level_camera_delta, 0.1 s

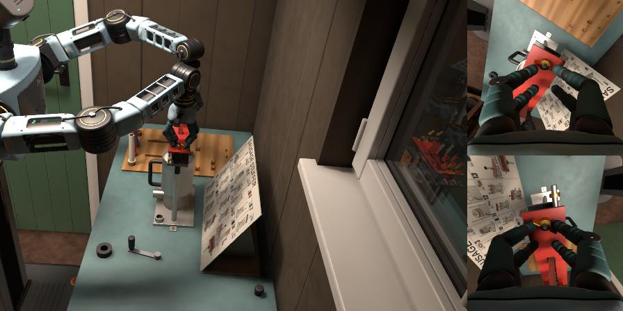R -69 757 1140, 0 100 0, -99 0 11, 21, tips 18 -19 131, 19 18 131, -19 18 131, -19 -18 131. L -70 735 1286, -1 100 0, 87 1 50, 21, tips 19 19 131, 19 -18 131, -19 -18 131, -19 18 131. Base. Camera 1870, 7 57 82, 99 -13 0

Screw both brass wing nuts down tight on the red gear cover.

R500500501500500500497t500500500i500498499m500500500r500500500 L508505507500437500500t499499501i500500500m500499499r500500500 B500500500
